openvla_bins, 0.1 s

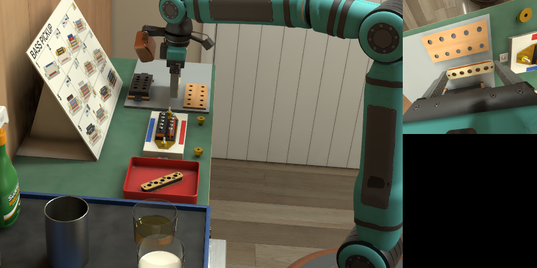R -71 -137 1832, -7 86 50, -4 50 -87, 104. Camera 858, 7 -86 -50

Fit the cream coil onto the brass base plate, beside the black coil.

128 136 111 128 128 128 211
